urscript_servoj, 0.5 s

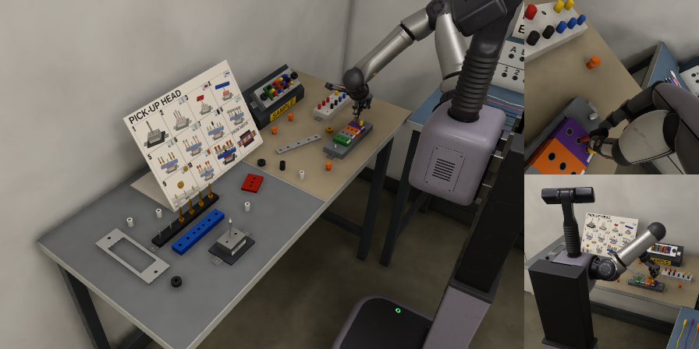R joints 142 43 14 121 88 77 -29, 401 -310 935, 1 0 -100, -9 -100 0, 2, tips 13 28 104, 13 49 106, 6 38 54, -8 36 48. Torso joints 785. Base. Camera -48 1015 1833, 40 -64 -65, -85 -53 0
servoj([2.4847, 0.7434, 0.2446, 2.1060, 1.5273, 1.3360, -0.5007])
rq_move(248)
set_thumb([0.013, 0.028, 0.104])
set_index([0.013, 0.049, 0.106])
set_middle([0.006, 0.038, 0.054])
set_ring([-0.008, 0.036, 0.048])
set_torso([0.785])
set_base([0.000, 0.000, 0.0000])

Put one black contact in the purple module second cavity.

servoj([2.4674, 0.7449, 0.2390, 2.1054, 1.5142, 1.3241, -0.4905])
rq_move(255)
set_thumb([0.014, 0.035, 0.103])
set_index([0.014, 0.042, 0.103])
set_middle([0.006, 0.037, 0.055])
set_ring([-0.008, 0.035, 0.049])
set_base([0.000, 0.000, -0.0004])
